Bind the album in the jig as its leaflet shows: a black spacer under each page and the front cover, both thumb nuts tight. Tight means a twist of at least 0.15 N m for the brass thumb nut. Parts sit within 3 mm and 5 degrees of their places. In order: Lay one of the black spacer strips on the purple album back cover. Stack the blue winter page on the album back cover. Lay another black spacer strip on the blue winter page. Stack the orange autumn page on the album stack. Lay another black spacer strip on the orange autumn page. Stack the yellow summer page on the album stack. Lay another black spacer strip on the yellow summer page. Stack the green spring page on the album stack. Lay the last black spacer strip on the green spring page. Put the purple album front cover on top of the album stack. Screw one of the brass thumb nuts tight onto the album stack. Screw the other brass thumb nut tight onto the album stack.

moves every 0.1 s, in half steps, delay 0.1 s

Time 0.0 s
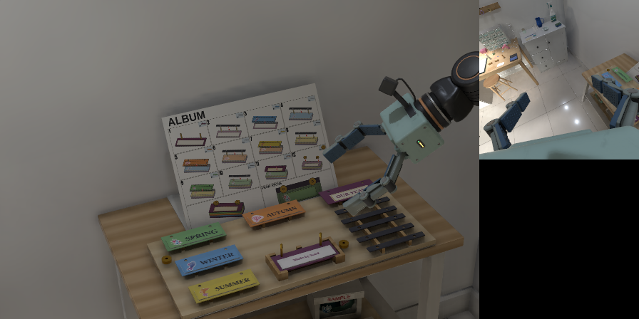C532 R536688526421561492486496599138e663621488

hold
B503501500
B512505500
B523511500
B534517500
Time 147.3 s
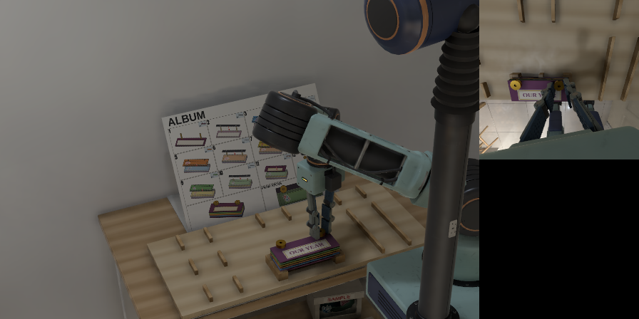C532 R537783622500600500579500561033e516671549

hold
R500498500500484500500
R499498502500456500500e503496502
R499498502500428500500
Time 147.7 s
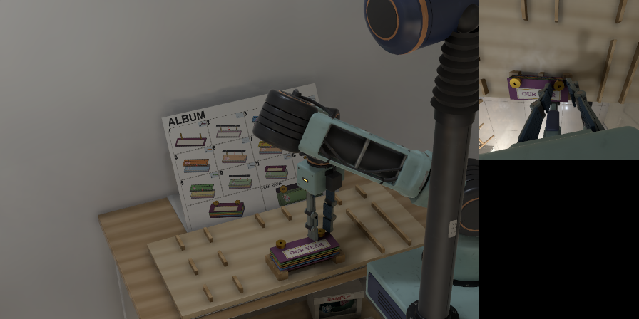C532 R537782622500600500569500572036e516670549

R499498502500404500500
R499498502500394500500e515474514
R501500503500390500500
R499500502500390500500e516474515
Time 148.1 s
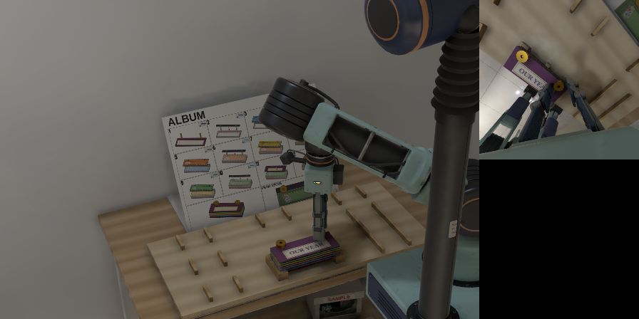C532 R536782623500600500499500600036e519664552

R500500500500392500500
R500500500500388500500e520472517
R500500500500386500500
R500500500500388500500e525472521
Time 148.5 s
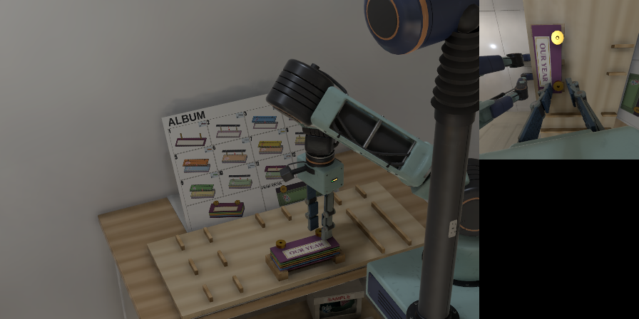C532 R536782623500600501419500558036e524658555

R500500500499390502500
R500500500498390499500e526474523
R499498502500390500500
R497500501499390502500e528474523
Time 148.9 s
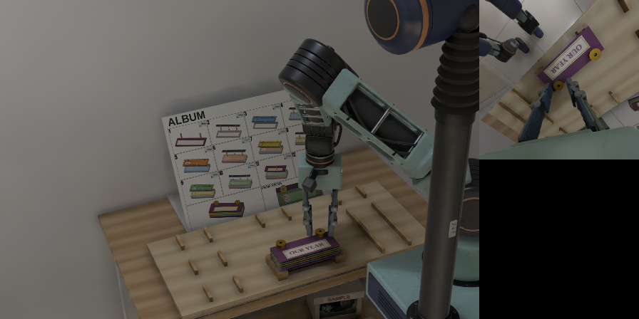C532 R536782623500600500401500489036e530651560

R500500500499388502500
R498500499500388500500
R498498499500392500500e529478521
R501500498500392500500
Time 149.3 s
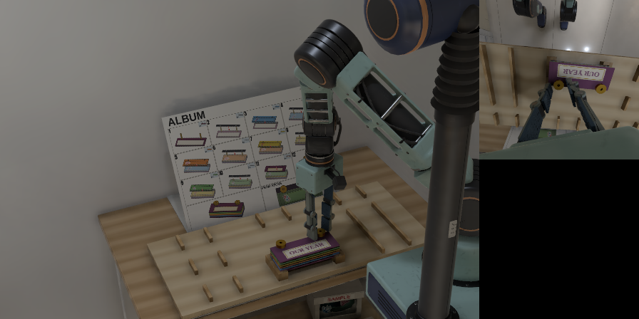C532 R536782623500600500443500418036e537646566

R499500497500392500500
R500500500499390502500e532482525
R500500500499388502500
R501500498500400500500
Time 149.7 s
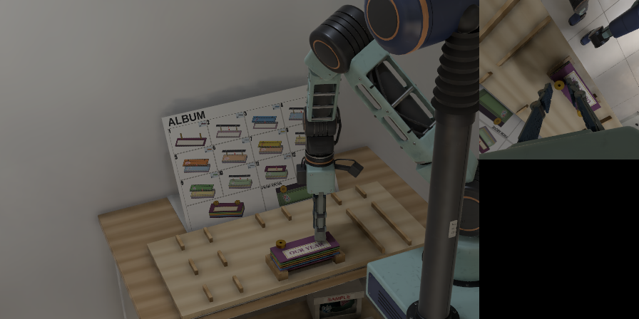C532 R536782622500600500522500403036e544642571

R501498498500418500500
R501500498500444500500
R500500500500476500500
hold
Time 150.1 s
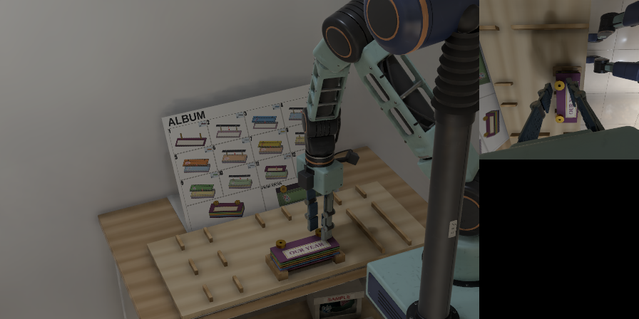C532 R536782622500600500561500421036e549640574

R498500499500500500500
hold
R500500500500500500482
hold
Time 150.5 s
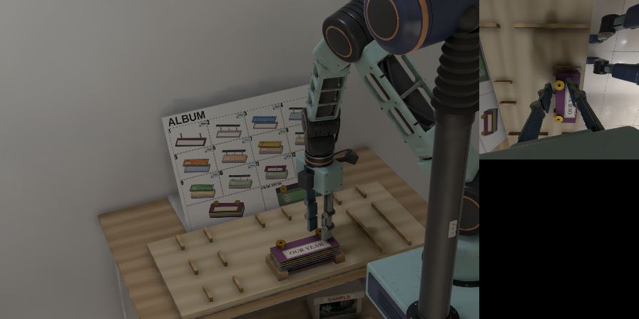C532 R536782622500600500562500421029e548640574

hold
hold
hold
hold
R500502500500516500494
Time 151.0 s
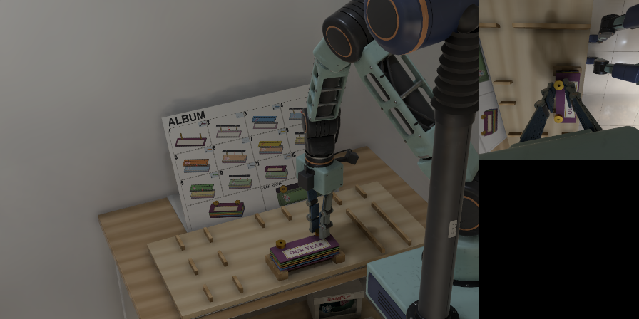C532 R536782622500600500562500421022e548640574

R501502498500544500500e483508489
R503504499500572500500
R503504499500596500500
R503504499501608498500e462520474
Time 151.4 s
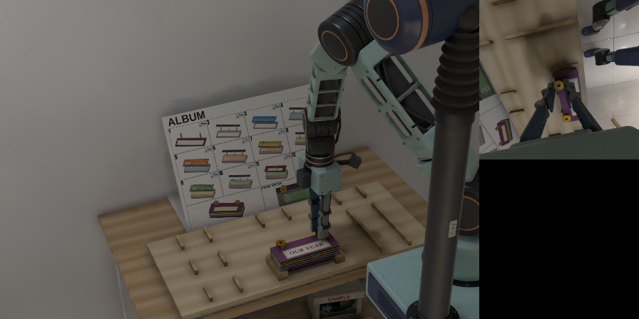C532 R536782622500600500526500403021e545642571

R503504499499610497500
R501504498499612497500e459524472
R501504498501612498500
R501504498501614498500e463528472
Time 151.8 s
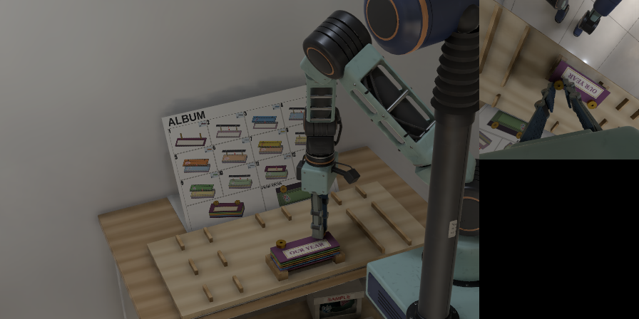C532 R536782622500600500447500415021e537646565

R501504498500614500500
R500504500500610500500e464530475
R500504500498610499500
R500504500499612497500e466534476
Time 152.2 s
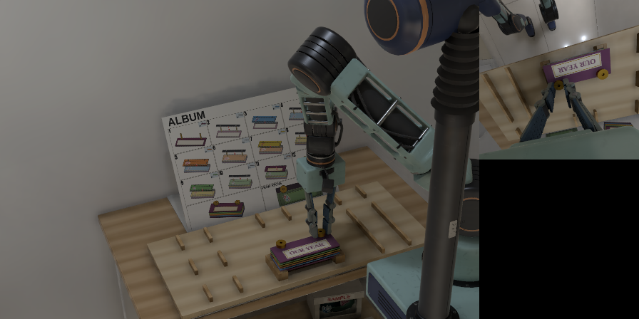C532 R537782622500600500401500483021e530652560

R501504498501614498500
R501504498501612498500e468534475
R500504500500612500500
R498502499501614498500e472536477
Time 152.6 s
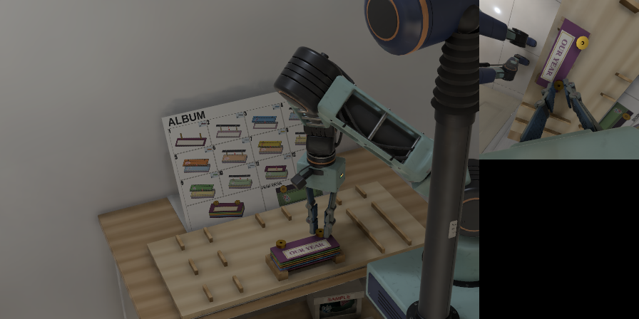C532 R537782622500600500422500562021e524658556

R498502499501612498500
R498504499501612498500e477534481
R499502497500612500500
R498502499500610500500e480532483
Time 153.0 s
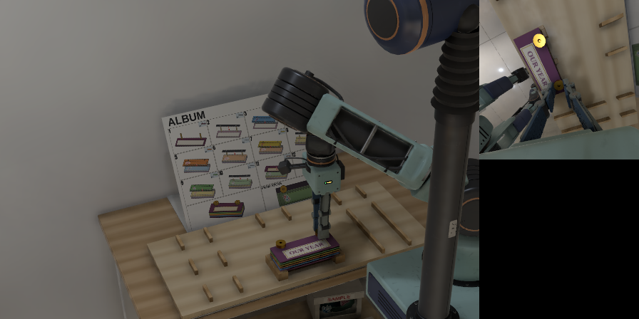C532 R537782622500600500494500600021e519665552

R498502499501612498500
R498502499501600498500
R500502500500584500500e488522490
R500502500500558500500
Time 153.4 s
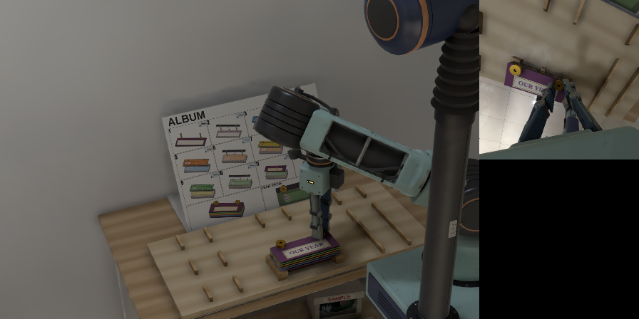C532 R537782622500600500567500575021e516671549

R500502500500526500500
hold
hold
R500502500500500500514
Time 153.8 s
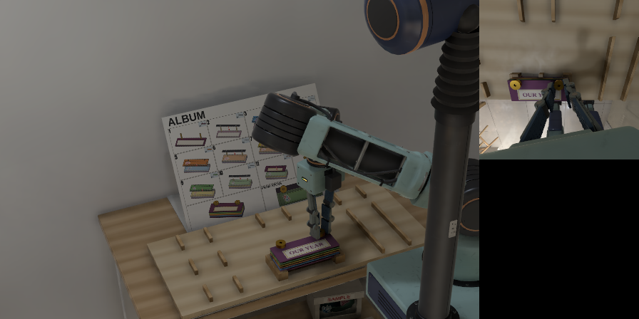C532 R537782622500600500579500561021e515671548

hold
hold
hold
R500500500500494500500
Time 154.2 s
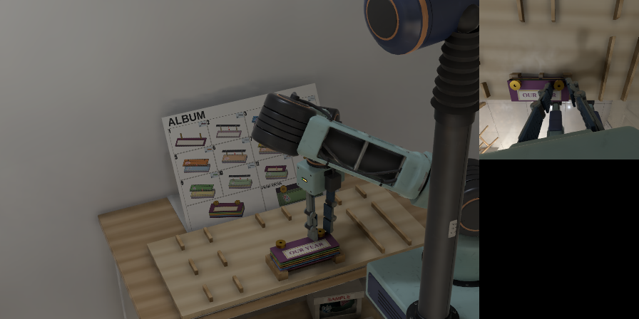C532 R537783622500600500579500561036e515671548

R500500500500470500500
R499498502500442500500
R501498503500414500500e509482508
R501498503500398500500
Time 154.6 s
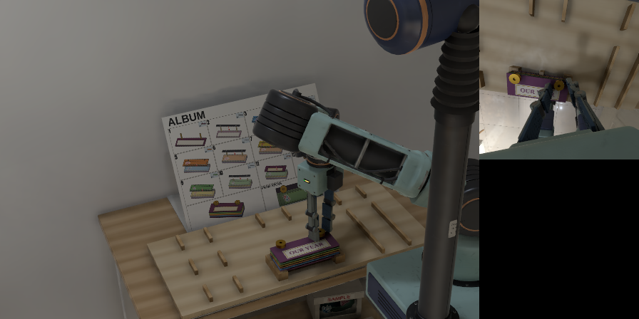C532 R537783622500600500557500582036e517669550

R499500502500390500500e516474512
R500500500500390500500
R500500500499390502500e518472516
R500500500499388502500
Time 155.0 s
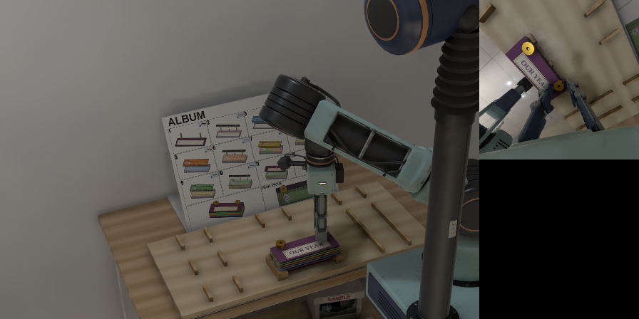C532 R537783622500600500478500598036e521662553

R499500502500390500500e520472517
R499498502500390500500
R500498500500390500500e525472521
R500500500500392500500
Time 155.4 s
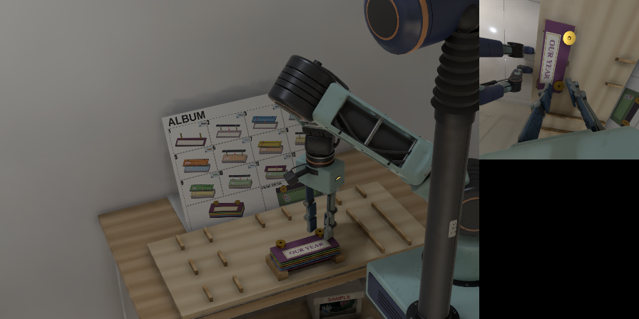C532 R536782623500600500413500549036e526656557

R498500499500388500500e528472520
R498500499499388502500
R500500500499388502500e529474525
R500500500500388500500
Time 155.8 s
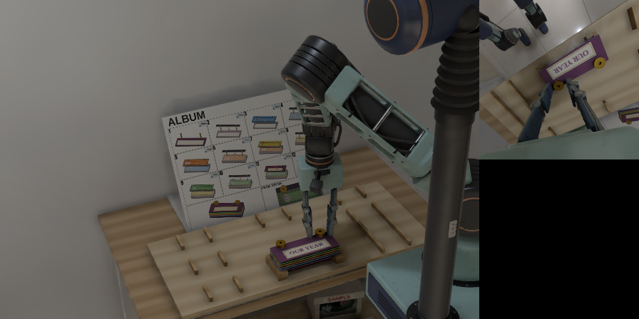C532 R536782623500600500409500459036e532650562

R498500499500388500500
R498500499500392500500e532478525
R500500500500390500500
R501500498500390500500
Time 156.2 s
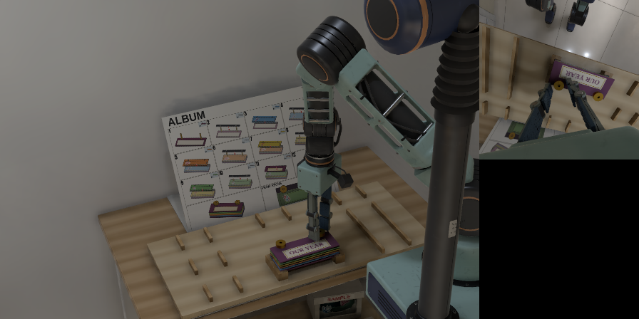C532 R536783622500600500470500405036e539644568

R501498498498390499500e533484523
R501498498497394501500
R498500499499408502500e525488521
R500500500500428500500
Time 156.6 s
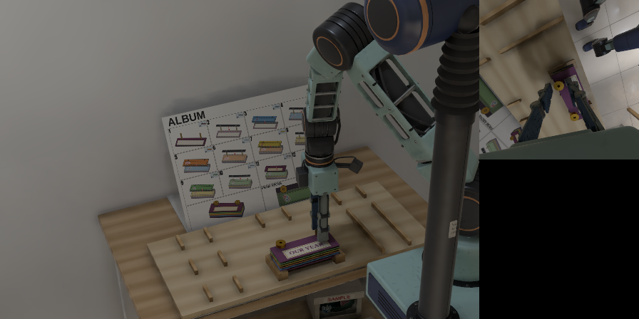C532 R536782622500600500539500408036e546641573

R501500498500458500500
R500500500
hold
hold
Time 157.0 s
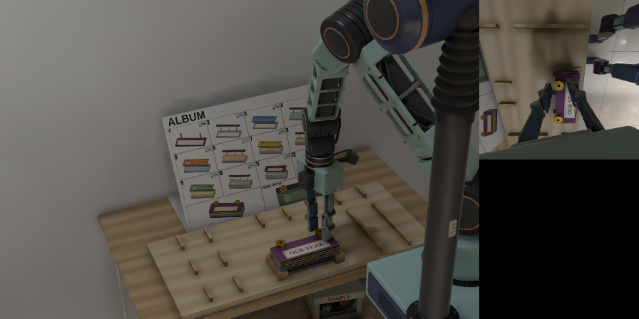C532 R536782622500600500561500421036e548640574

R500500500500500500482
hold
hold
hold
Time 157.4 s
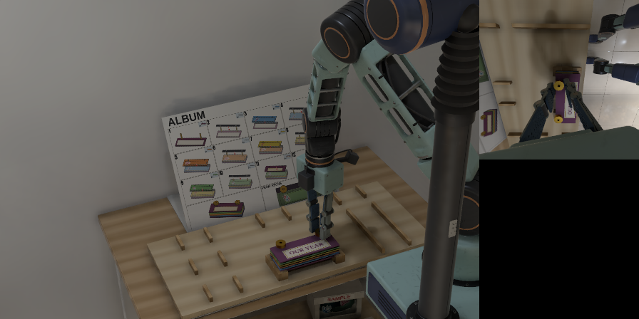C532 R536782622500600500562500421022e548640574

hold
hold
R501500498500504500494
R501502498500526500500
R501504498500552500500
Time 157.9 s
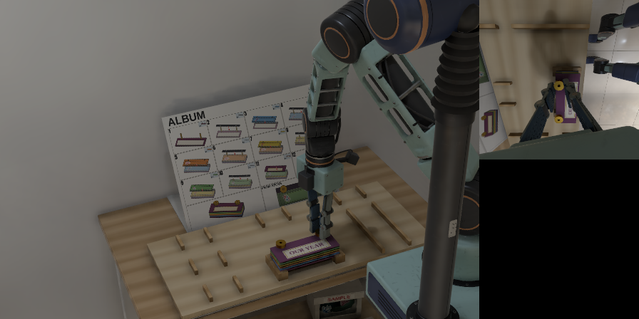C532 R536782622500600500555500416021e547640574

R501504498500580500500e472514480
R501504498501600498500
R500504500501610498500
R500504500501612498500
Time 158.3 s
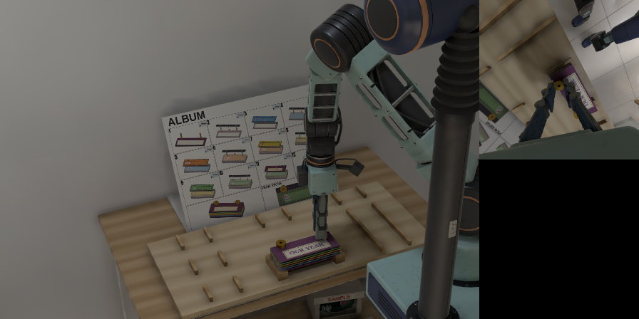C532 R536783622500600500489500401021e541643569

R500504500499612497500e461526473
R502504501500612500500
R502504501501612498500e461528473
R500504500501614498500
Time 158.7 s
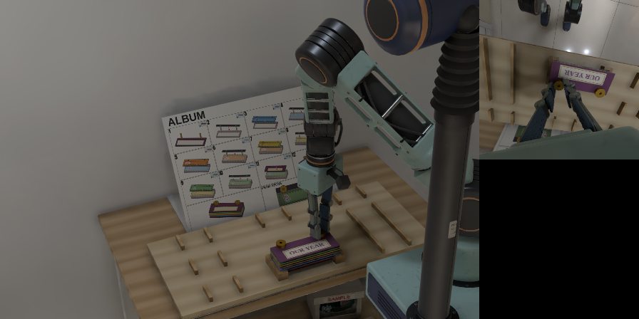C532 R537783622499600500419500441021e534648564

R500504500501614498500e462534471
R500504500501614498500
R500502500501612498500e468534475
R500502500500614500500
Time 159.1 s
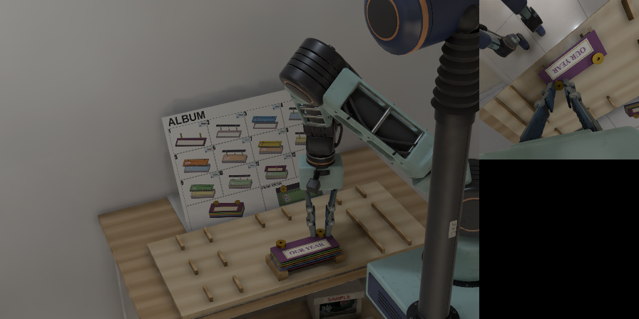C532 R537783622500600500403500523021e527654558

R500502500500610500500e471534479
R501502498501612498500
R501502498501610498500
R501502498501610498500e477532481
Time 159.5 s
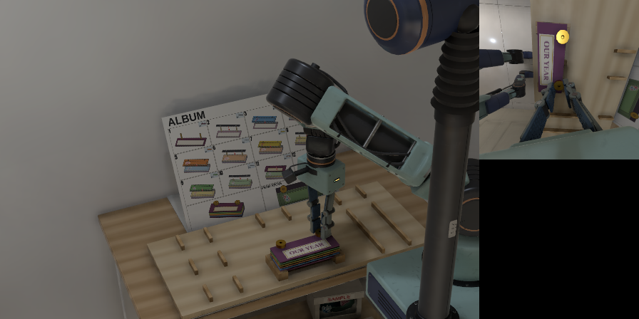C532 R537783622500600500451500587021e522661554

R500502500498610499500
R500502500500610500500e479534484
R500502500501610498500
R498502499501612498500e484532485
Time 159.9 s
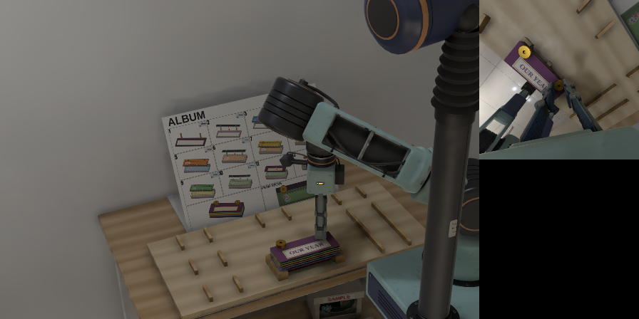C532 R537783622500600500532500595021e517667550

R500502500501610498500
R500502500501606498500e487528487
R500502500500590500500
R500502500500568500500
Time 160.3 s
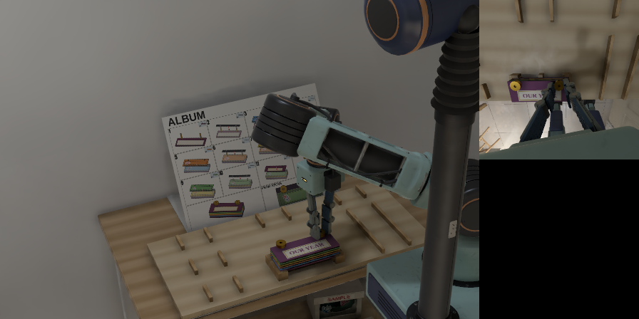C532 R537783622500600500591500541022e515673548

R500502500500538500500
hold
R500502500500504500500
hold
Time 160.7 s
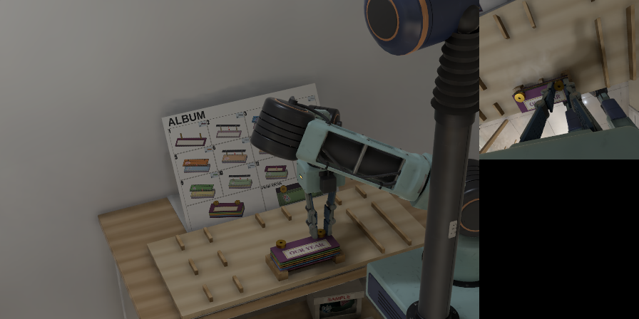C532 R537783622500600500595500531022e515673548

R500502500500502500514
hold
hold
hold
R500498500
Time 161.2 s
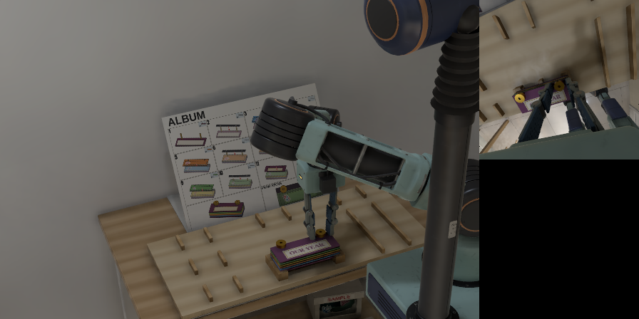C532 R537783622500600500595500531036e515673548

R500488500e499500494
R500476500500498500514
R503464502501492503500
R507456504503484507500
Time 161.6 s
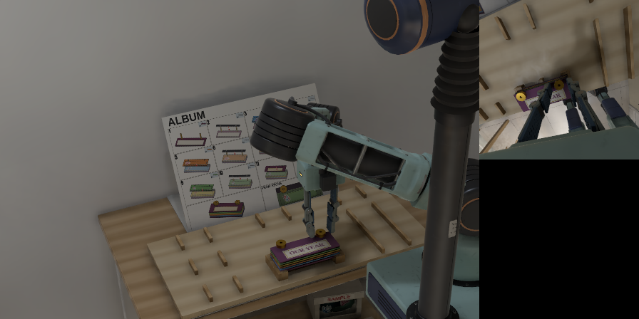C532 R537779622500600500595500532047e515671546

R510462506507476511500
R512474507506470516500
R514482509506468516500e524464522
R514486509508468514500e523470524
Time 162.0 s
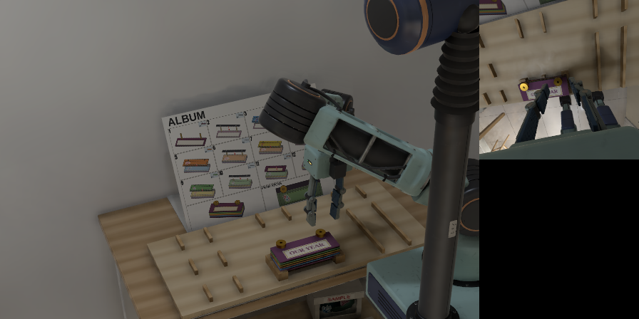C532 R539772623490599503587507549050e521661549

R512486507508466514500e524468529
R512488507506466516500e527468536
R514488509506468516500e528472539
R514488509506468516500e528474542
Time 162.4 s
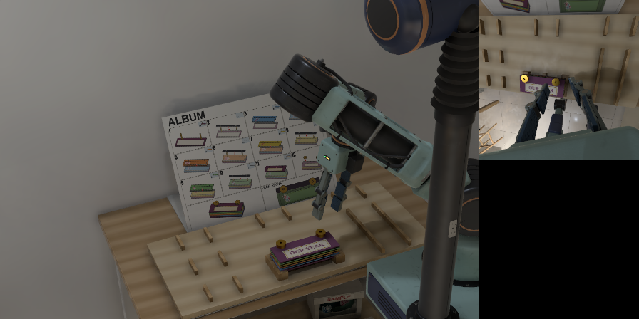C532 R542769625477597505570513570050e527655556

R514486509506468516500e529476544
R514488509506468516500e529480544
R515488507508466517500e528484546
R513486506506466516500
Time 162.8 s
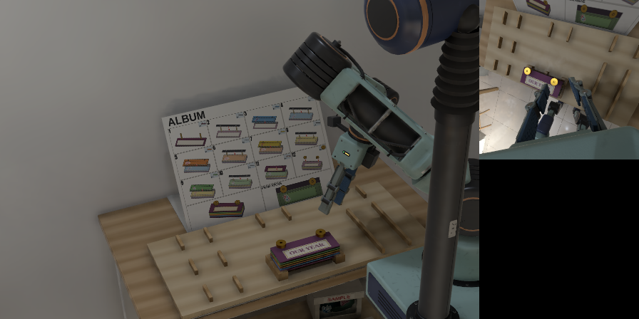C532 R545766627465593503549516586050e533650566

R512486507508468514500
R514486509508468514500
R515488507506468516500
R515488507506466516500
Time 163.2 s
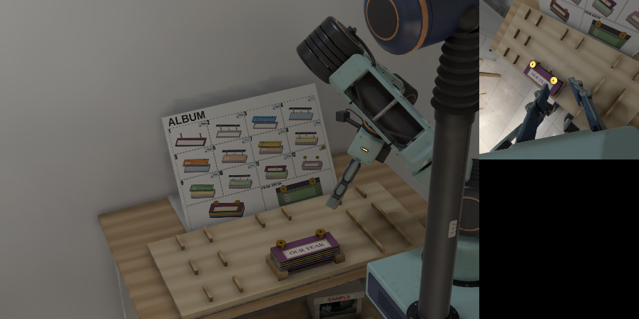C532 R548763628454589498524515596050e540648576

R513488506506468516500e525504547
R512486507506468516500e525508547
R514488509506468516500e526508545
R515488507506466516500e529510544
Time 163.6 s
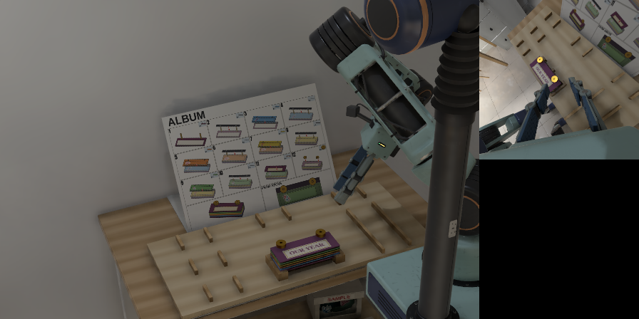C532 R551761630445583490498511599050e546649586

R515488507506468516500e526510540
R513488506506470516500e525510539
R511490505506474513500e520508532
R510492504505480510500e516508524
